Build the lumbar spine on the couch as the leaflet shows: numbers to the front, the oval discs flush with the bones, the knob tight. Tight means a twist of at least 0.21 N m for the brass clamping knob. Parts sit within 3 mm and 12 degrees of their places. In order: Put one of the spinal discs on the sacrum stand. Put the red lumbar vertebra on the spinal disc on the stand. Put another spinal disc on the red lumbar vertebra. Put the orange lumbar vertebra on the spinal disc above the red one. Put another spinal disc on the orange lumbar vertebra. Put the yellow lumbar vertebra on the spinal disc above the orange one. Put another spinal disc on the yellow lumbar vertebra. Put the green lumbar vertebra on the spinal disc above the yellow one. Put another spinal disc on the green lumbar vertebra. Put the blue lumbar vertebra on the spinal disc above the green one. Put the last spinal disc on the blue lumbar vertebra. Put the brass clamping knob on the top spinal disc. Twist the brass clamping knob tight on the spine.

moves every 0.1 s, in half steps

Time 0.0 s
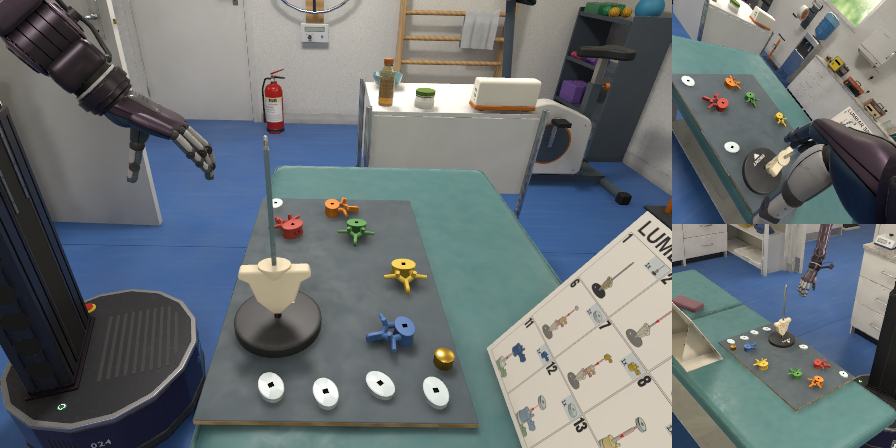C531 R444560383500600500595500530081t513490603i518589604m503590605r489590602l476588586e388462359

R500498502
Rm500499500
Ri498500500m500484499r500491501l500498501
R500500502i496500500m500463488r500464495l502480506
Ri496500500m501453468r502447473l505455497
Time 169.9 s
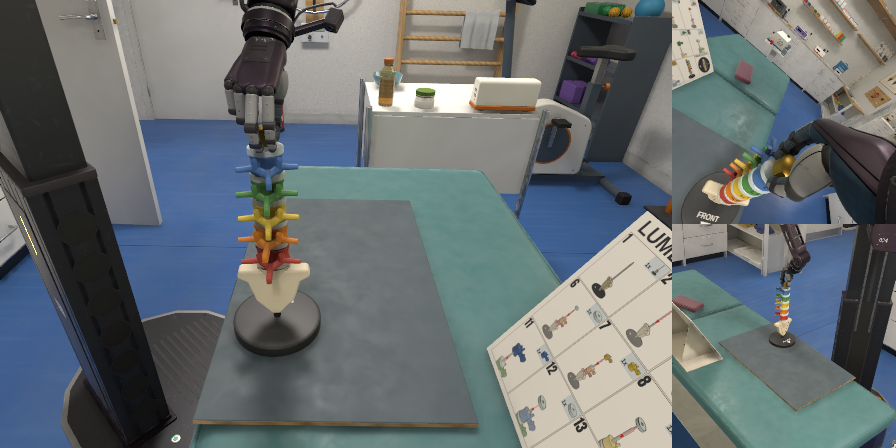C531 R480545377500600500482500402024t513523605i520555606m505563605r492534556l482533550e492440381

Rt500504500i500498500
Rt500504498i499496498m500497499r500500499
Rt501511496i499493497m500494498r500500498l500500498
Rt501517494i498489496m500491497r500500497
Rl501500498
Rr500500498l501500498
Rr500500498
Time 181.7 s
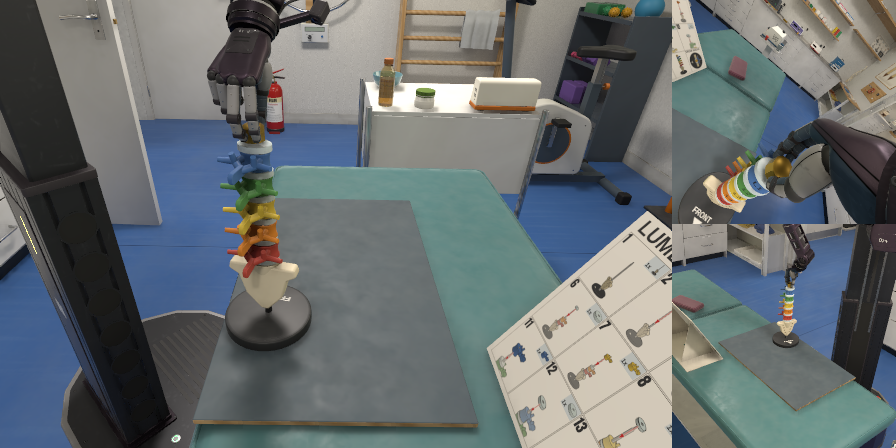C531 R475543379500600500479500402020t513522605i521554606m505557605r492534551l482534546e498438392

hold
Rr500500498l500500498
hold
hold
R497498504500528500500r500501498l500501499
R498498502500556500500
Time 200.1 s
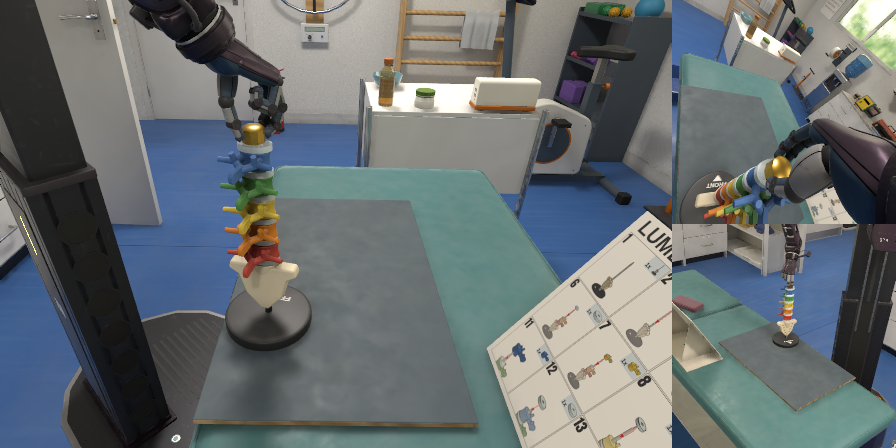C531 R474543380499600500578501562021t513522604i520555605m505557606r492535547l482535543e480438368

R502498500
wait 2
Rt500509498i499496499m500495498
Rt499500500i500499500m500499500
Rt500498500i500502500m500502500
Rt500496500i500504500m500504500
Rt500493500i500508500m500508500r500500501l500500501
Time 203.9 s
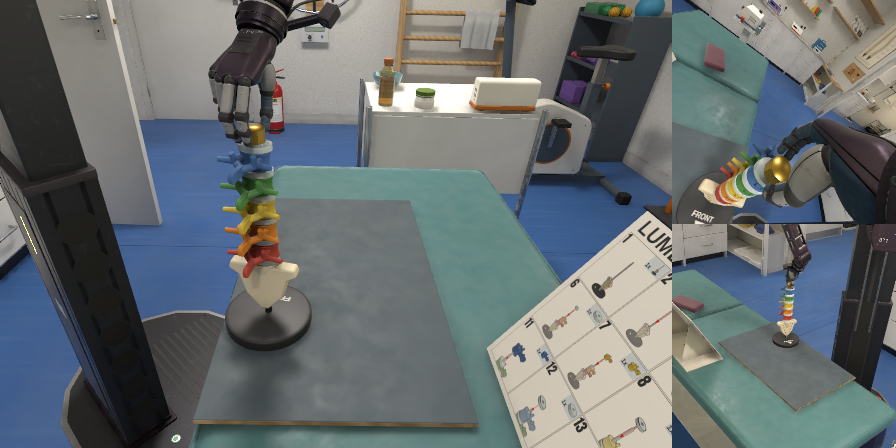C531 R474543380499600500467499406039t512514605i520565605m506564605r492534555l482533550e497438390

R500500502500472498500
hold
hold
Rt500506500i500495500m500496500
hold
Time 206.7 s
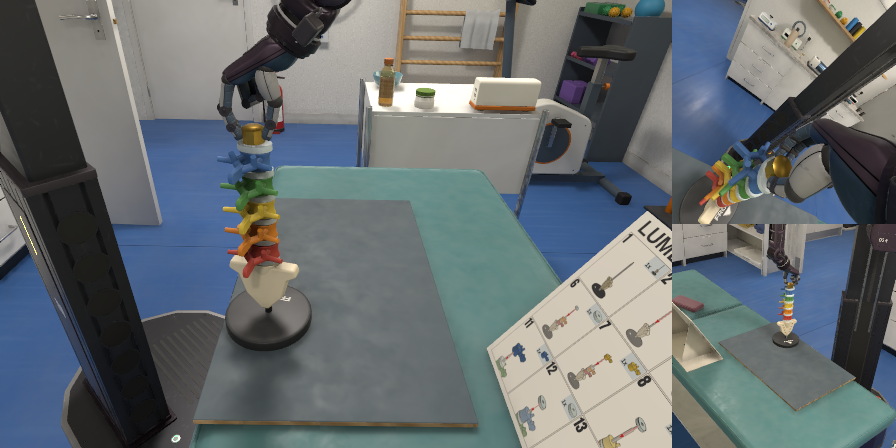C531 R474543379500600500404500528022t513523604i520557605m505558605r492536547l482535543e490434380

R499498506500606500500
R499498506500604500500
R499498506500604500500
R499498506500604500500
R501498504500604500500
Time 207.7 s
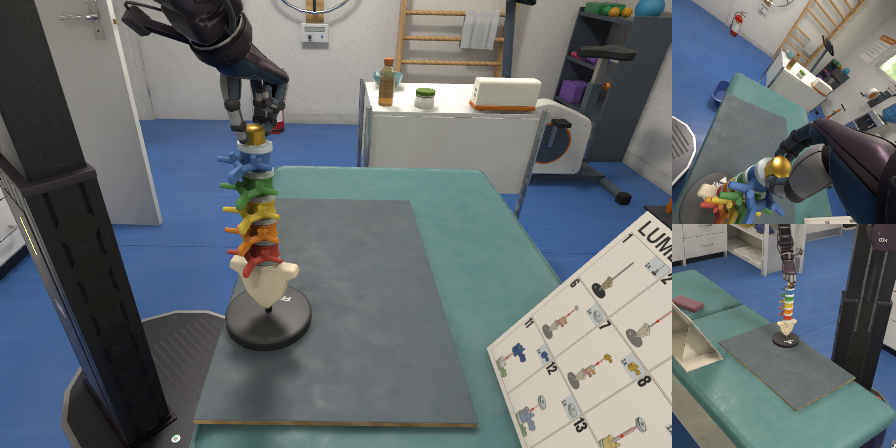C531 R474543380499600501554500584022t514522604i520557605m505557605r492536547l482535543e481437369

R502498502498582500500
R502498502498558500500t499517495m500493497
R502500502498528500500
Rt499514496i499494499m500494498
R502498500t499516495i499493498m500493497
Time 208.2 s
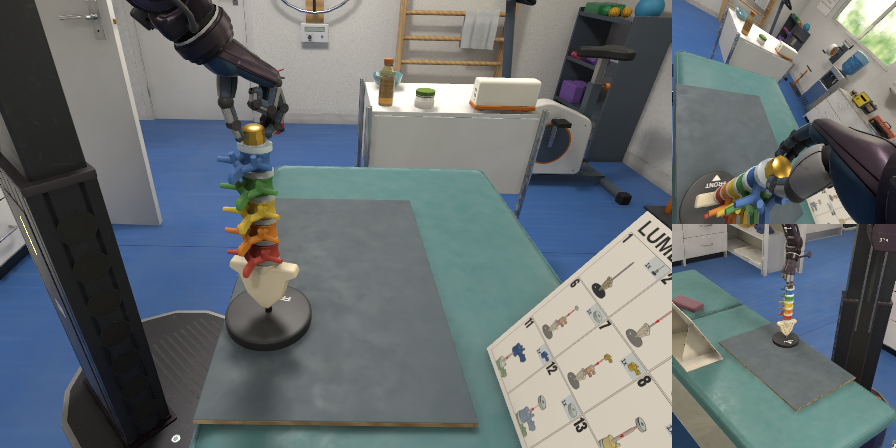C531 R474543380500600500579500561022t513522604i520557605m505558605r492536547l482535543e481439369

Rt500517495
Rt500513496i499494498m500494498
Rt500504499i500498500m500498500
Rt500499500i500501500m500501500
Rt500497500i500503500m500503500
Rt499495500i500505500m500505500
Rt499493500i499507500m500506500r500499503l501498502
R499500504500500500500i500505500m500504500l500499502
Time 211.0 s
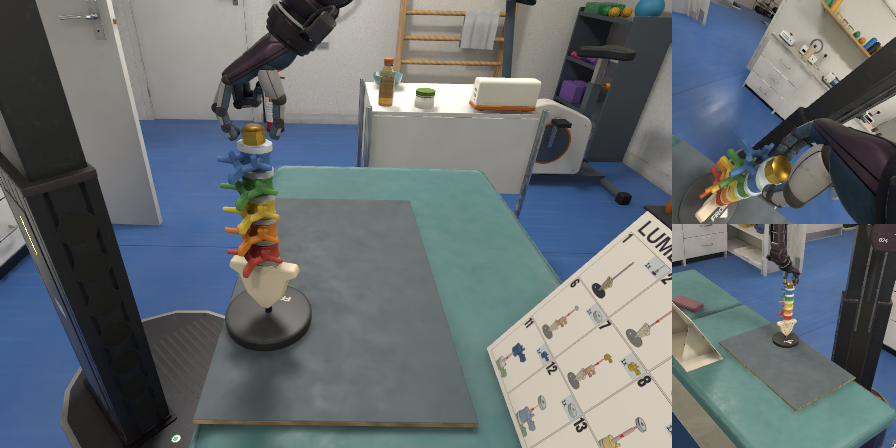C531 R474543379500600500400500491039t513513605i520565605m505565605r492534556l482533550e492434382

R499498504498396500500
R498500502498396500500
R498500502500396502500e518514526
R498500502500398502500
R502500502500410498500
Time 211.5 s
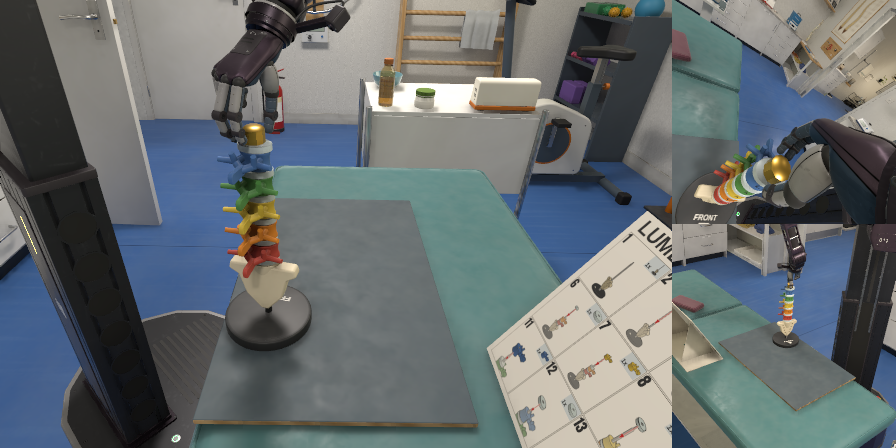C531 R474543380499600499447499415039t513513605i520565605m505565605r492534556l482533550e497436391

R502500502502426498500
R500498502500458498500
R500498502500484500500
hold
R500500502t500505500i500495500m500496500
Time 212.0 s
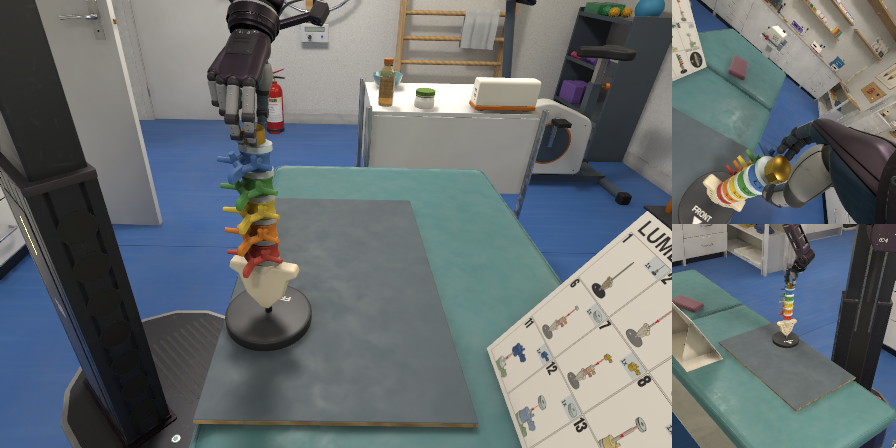C531 R475543380499600500479500402039t513513605i520565605m505565605r492534556l482533550e497439390

hold
Rt500505500i500495500m500496500
Rt500505500i500496500m500496500
R498500502t500504500i500496500m500496500
Rt500504500i500496500m500496500
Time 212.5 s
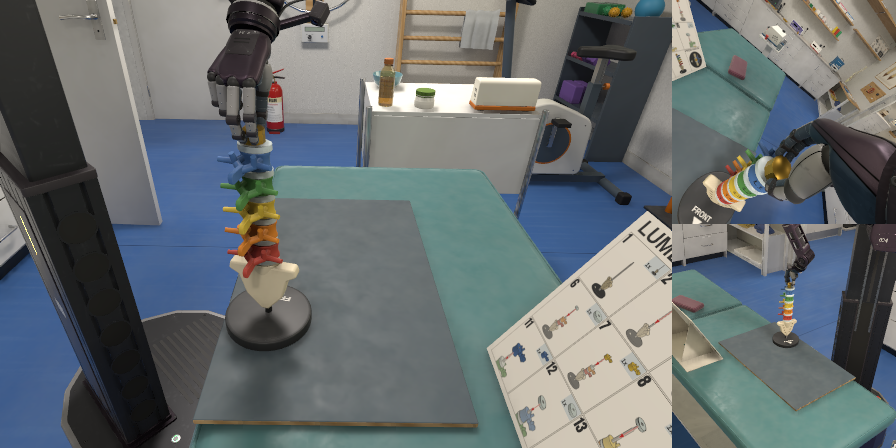C531 R474543380499600500479500402026t513520605i520558605m505559605r492534556l482533550e497439389

Rt500501500i499500500m501500500
Rt500508498i499497499m500498499r500500499l500500499
Rt501514496i499494498m500494498r500500497l500500498
Rt501518494i499491498m499491497l501500498
Rl501500498
Ri499491498r500500498l501500498
Rr500500498
Rr500500498l500500498
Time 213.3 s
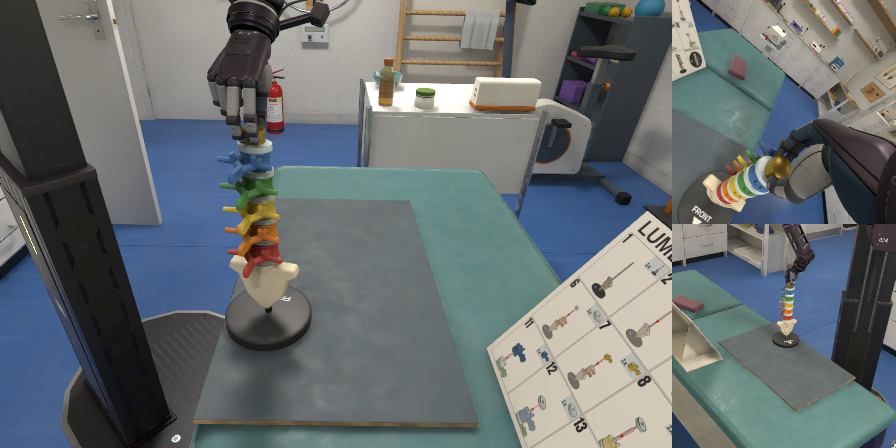C531 R474544380499600500479500402022t513522604i520557605m505558605r492534551l483533547e497439389

R498500502500504500500
R498500502500526500500r500500498l500500498
R498498500498554500500
R498498500498580500500
R498498500500596500500t502515496m500494498r500501498l500501499
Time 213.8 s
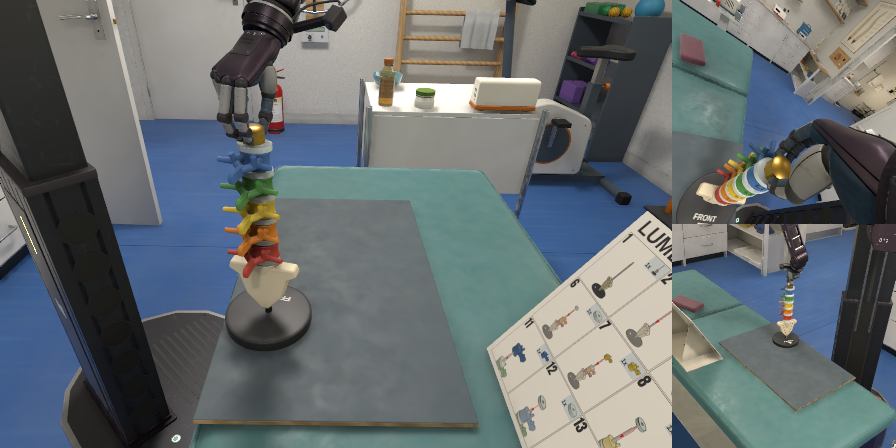C531 R474544380499600499440499420022t512522604i520556605m505557605r492534549l482533545e497437390

R498498502500602498500t503518495m500493498
R498498502500604498500l500501499
R498500502500606500500r499501499l500501499
R498500502500604500500t504517495
R497500504500604500500
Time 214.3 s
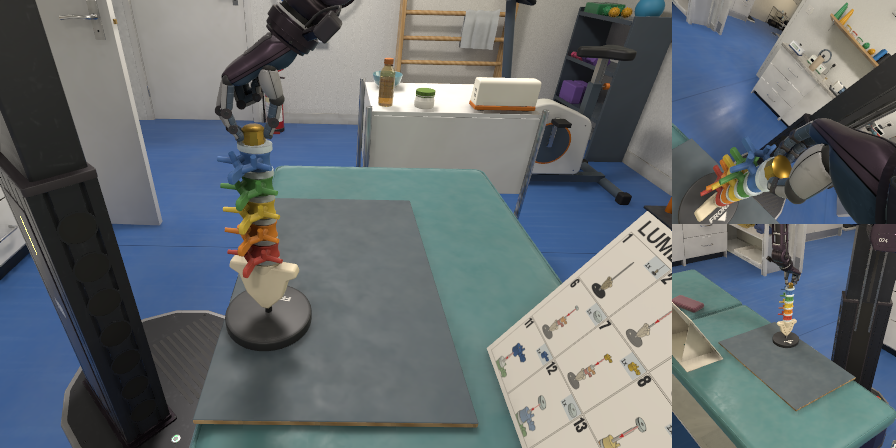C531 R474544379500600499400500500022t512522604i520557605m505557605r491535547l482535543e492434383

R497500504500604500500
R497500504500604500500
R497498504500604500500
R499498504500604498500
R499500504500606498500
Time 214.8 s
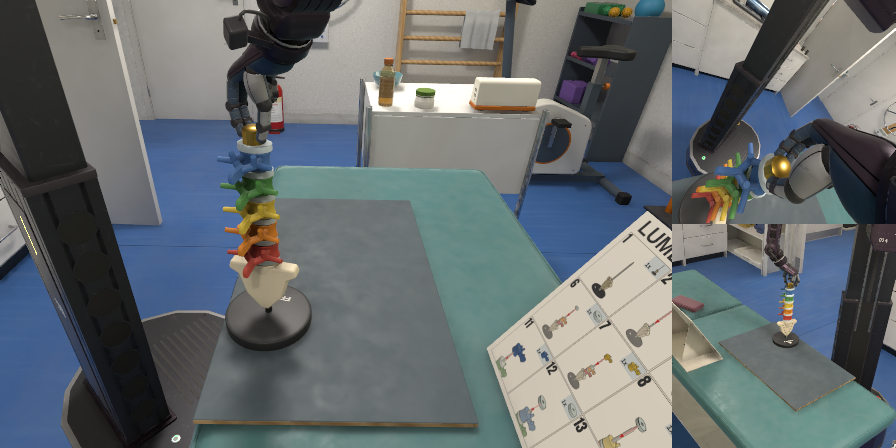C531 R474544379500600500440500580022t513522604i520557605m505556605r491535547l482535543e486435375

R499500504500604500500
R499498504500604500500
R499498504500604500500
R499498504498606500500
R499498504498606500500
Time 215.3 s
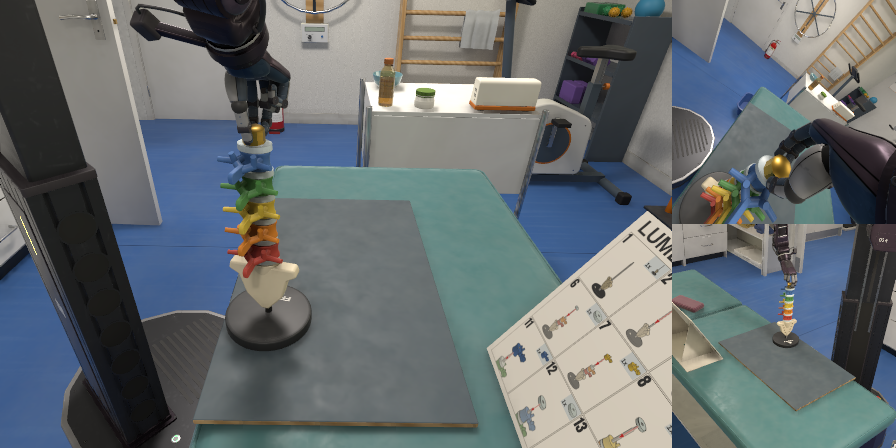C531 R474544379499600500529500596022t513522604i520557605m505556605r491535547l482535543e482436370

R499498504498602498500
R501498504500590498500
R501500504500572500500
R500500502500542500500
Rt502512497i498493498m500496498r500501499
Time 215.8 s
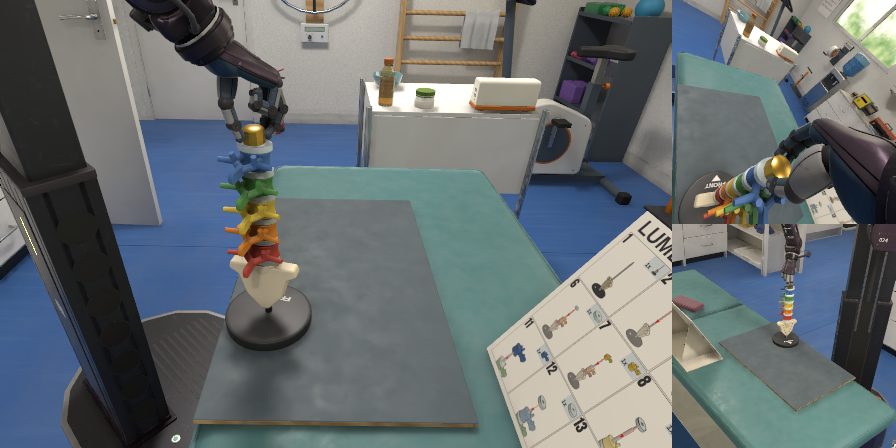C531 R474544379500600500579500561022t513522604i520557605m505556605r491535547l482535543e481439369

hold
hold
Rt501506499i500497500m500498500
R501498504t500501500i501500500m500500501r500499500
Rt500498500i500502500m500502500
Rt500496500i500504500m500504500
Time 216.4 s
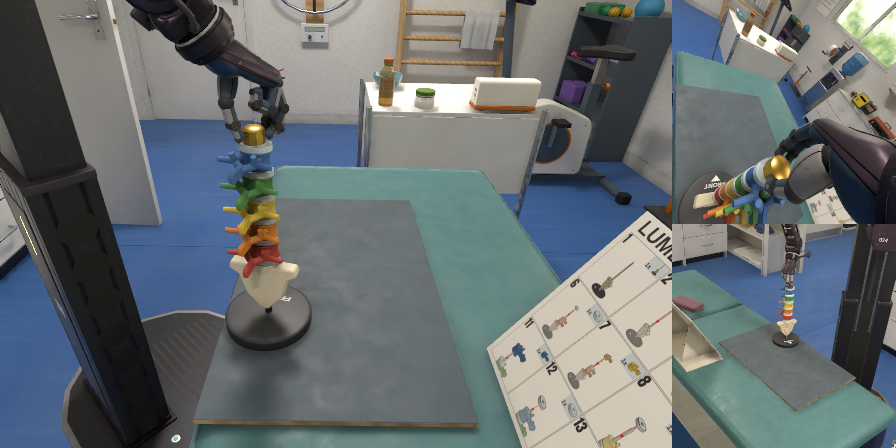C531 R474544379500600500579500561026t513520605i520559605m505558605r491535547l482535543e481439369

Rt500493500i500507500m500508500r500500501l500500501
Rm500506500r500499503l501498502
Ri500503500r500499506l500498504
Rt500499500l500499503
hold
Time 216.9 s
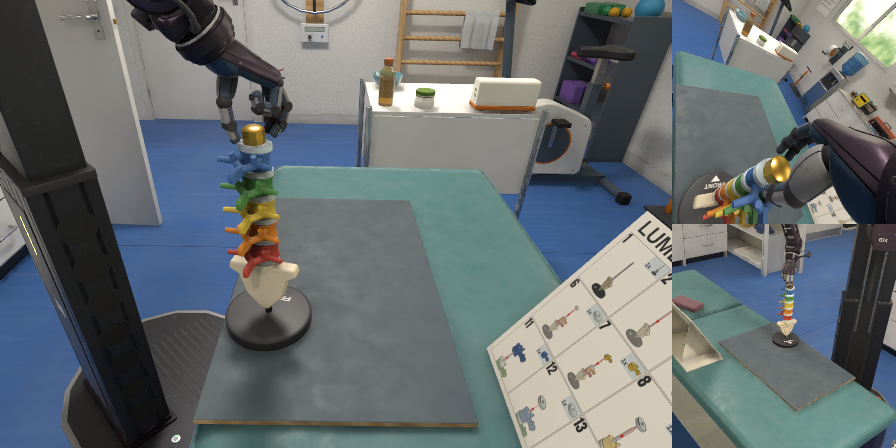C531 R474544380500600500579500561038t513514605i520565605m505565605r492534552l482533547e481439369

Rr500500502l500500501
R500500502500486500500r500500502l500500501
R500500502500462500500
R500500502500436500500r500500502l501500501
R499498504500416500500l501500501
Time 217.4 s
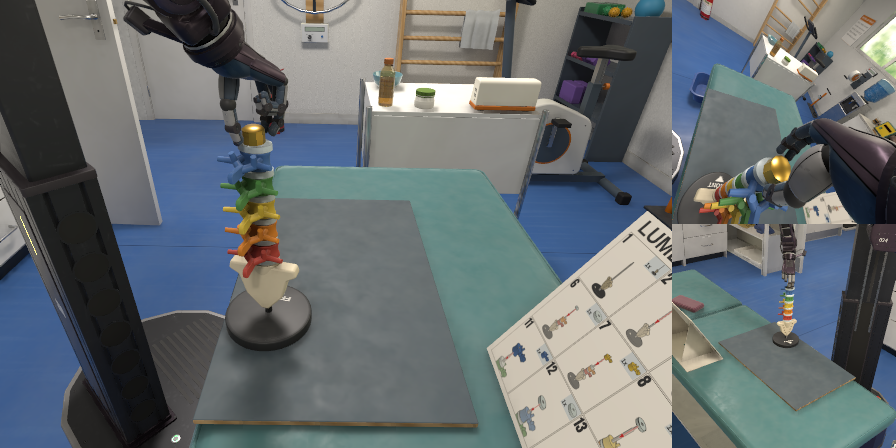C531 R474544380500600501555500584038t513514605i520565605m505565605r492534555l482533548e481438369

R499498504500404500500l500500501
R500500502498400502500l500500501
R500500502498400502500l500500501
R500498502500400500500
R500498502502400500500
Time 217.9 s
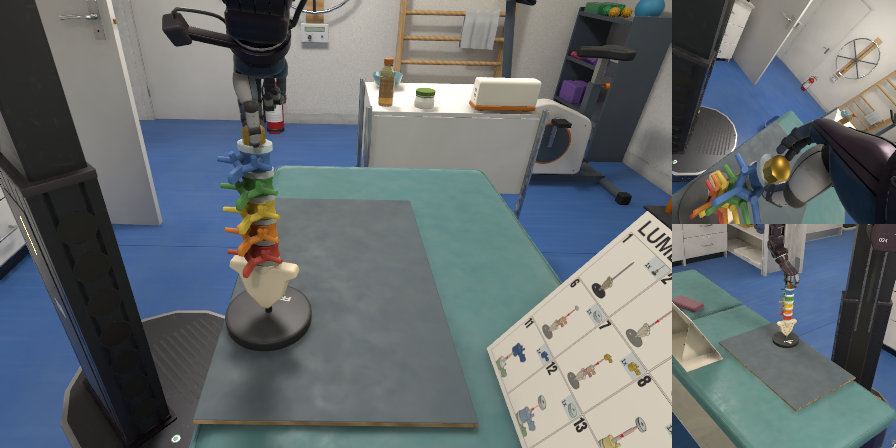C531 R475543380500600500470500595038t513514605i520565605m505565605r492534556l482533549e483435372

R498500502500400502500
R497500504500400502500
R499500504500400500500
R497498504500400500500
R498498502500400502500
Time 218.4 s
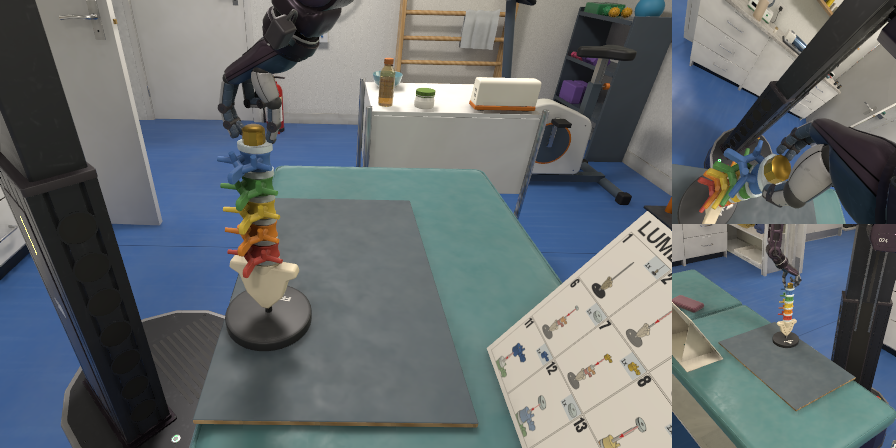C531 R474544380500600500410500544038t513514605i520565605m505565605r492534556l482533549e488435377

R500498502500408502500
R500500502500422500500
R497500504500444500500t500505500i500494500m501495500
R497502504
R498502502498492500500t500505500i500494500m500495500
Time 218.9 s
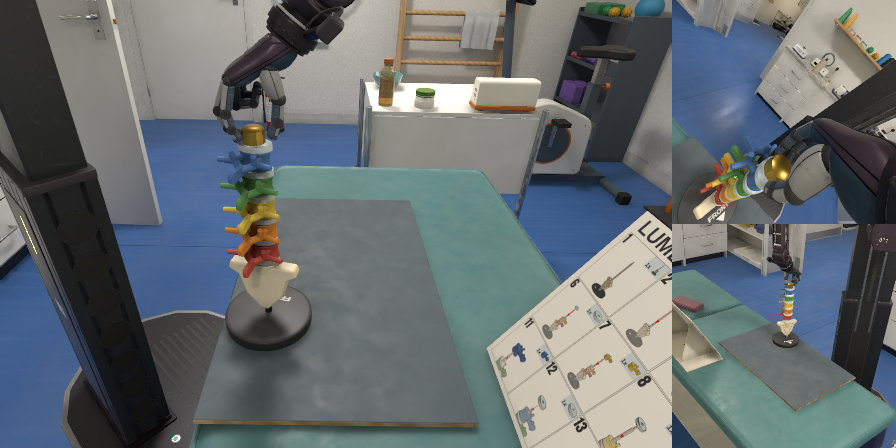C531 R475544380500600500401500487030t513518605i520560606m506560605r492534556l482533549e492434383

R498502502t500505500i499494500m500495500
R498500502500500500500i499494500m500495500
Rt500504500i500499500m500495500
Rt500506499i500495499m500498499
Rt502520493i499489496m499492496r500500498l501500499
R499502504t502527490i498485495m499488495l501500498
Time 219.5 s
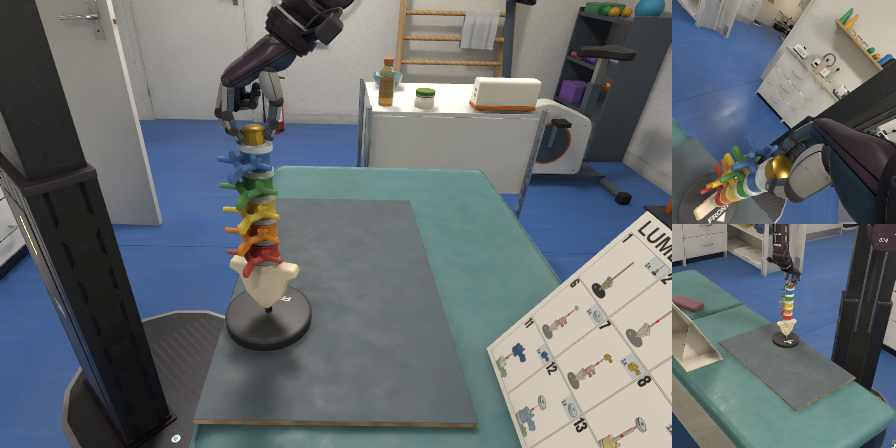C531 R474544379500600500401500486022t513522605i521556606m505557605r492534555l482533549e492435383

R499504504t502525490r500500497
R499504504500514500500t502525491i497486496m500487496l500500498
R497502504500538500500t503528489i497484495m500485494r500500498l500500498
R497502504500564500500t504531486i497482493m500484493r500500498
R499504504500584500500t504535483i497481492m499483492r500500498l500500498
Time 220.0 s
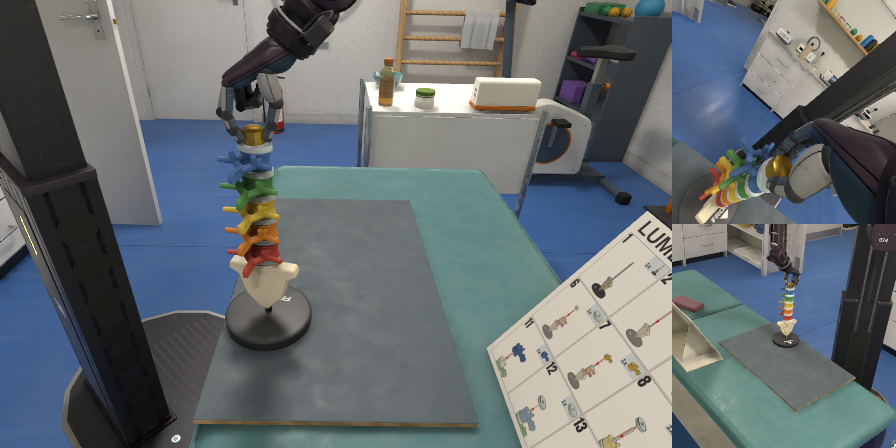C531 R474544379499600500401499510020t513522604i521554605m506556605r492534552l482533546e491435380

R499502504500596500500i497482493r500500498
R499502504500598498500r500500498l500501498
R499502504500598498500r500500498
R499502504500598500500
R501502504500600500500
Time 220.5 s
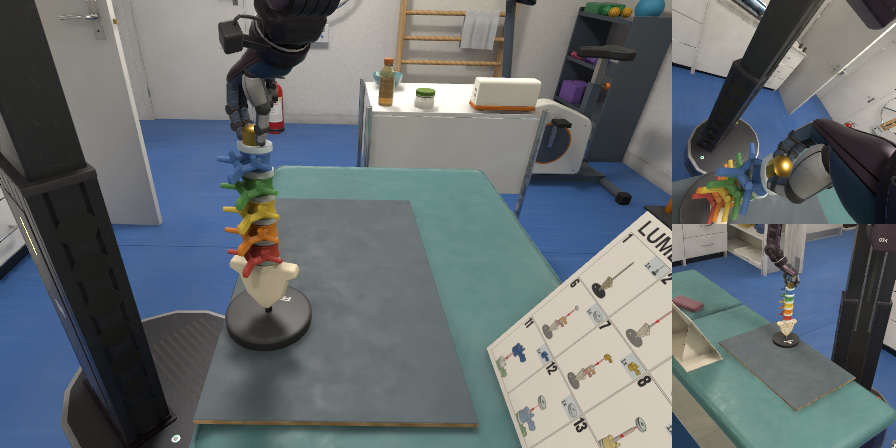C531 R474544379499600500442500582019t512523604i521554605m505556605r492534549l482534544e486436374

R501502504498600500500r500501499l500501499
R501502504498592500500
R501502504500578498500
R502502502500562498500
R502502502500548500500t507534483m500482492r500501499
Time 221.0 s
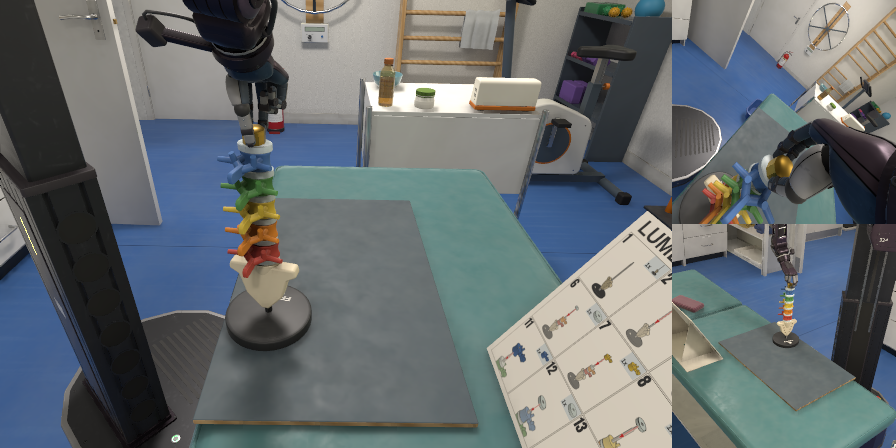C531 R474544379500600500512500599019t511523604i521554605m505557605r492535548l482535543e483437371

R504502503498540500500
R504502503498538500500
R502502502500538500500
R502502502500538500500
R502502502500538500500
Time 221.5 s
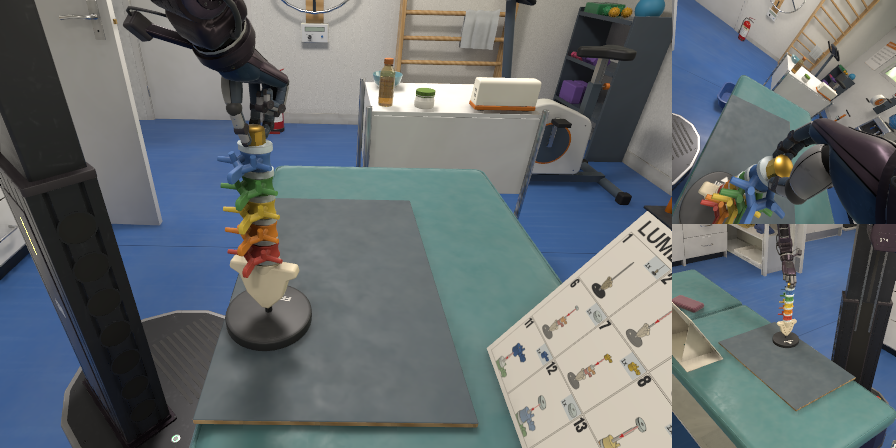C531 R474544380499600500544500590020t511523604i522553605m507557605r492535547l482535543e482438370

R502502502498536500500t509534483i495482493r499501499
R502502502498536500500
R502502500498538500500
R502502500500538500500
R502502500500538500500
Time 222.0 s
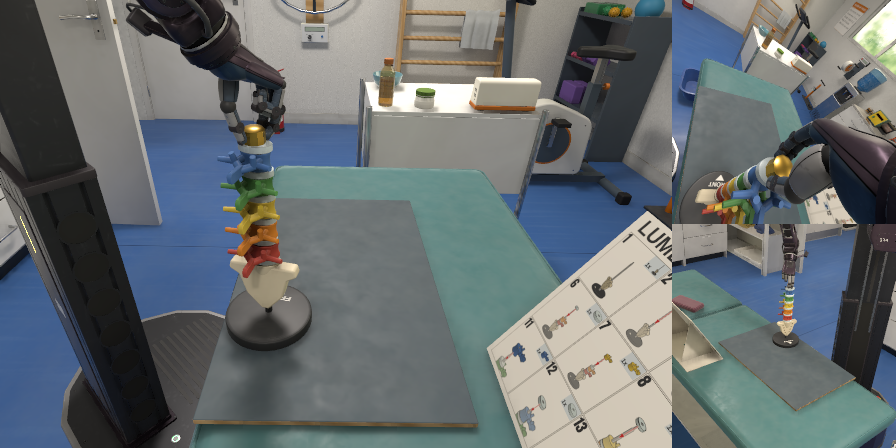C531 R474544380500600500570500571020t513523604i520555605m506556605r491536547l482535543e482439369

R500502500498530500500
R500502500498516500500
hold
hold
R500502500500516500500
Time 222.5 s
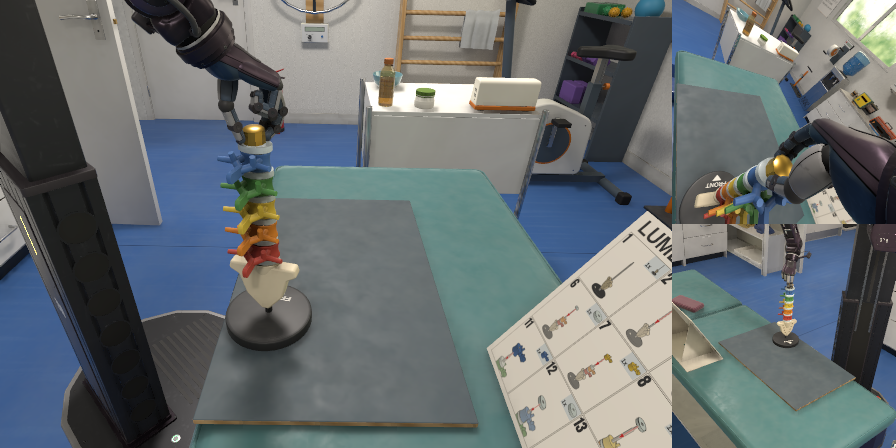C531 R474544380500600500579500562020t514523604i519555605m506556605r491536547l482535543e482440369

R500502500500532500500
R500502502498540500500
R500502502498540500500
R500502500500542500500
R500502500500542500500
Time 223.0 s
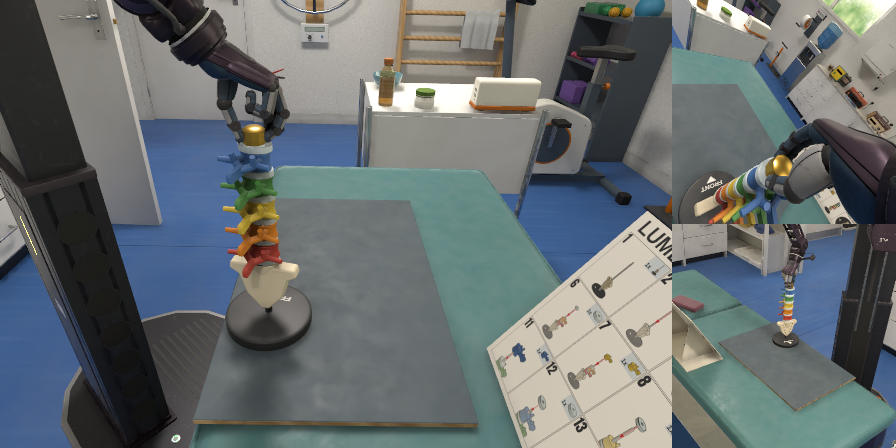C531 R474544380500600500594500534020t515523604i519555605m506556604r491536547l482535543e482442369

R498502502498540500500t503534484m499484493
R498502502498540500500
R500502502500540502500
R500502500500540502500
R498502500500540500500
